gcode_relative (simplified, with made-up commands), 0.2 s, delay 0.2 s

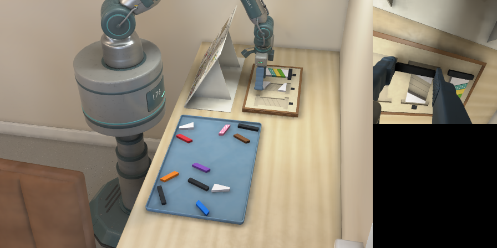R 487 328 835, -4 14 -99, -17 98 14, 78. Base. Camera 959 -1368 1992, -35 70 -63, 91 41 -5

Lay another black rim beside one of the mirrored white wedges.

G91 G1 X0.0 Y-0.4 Z0.2 A0.0 B0.0 C0.0 S74.1
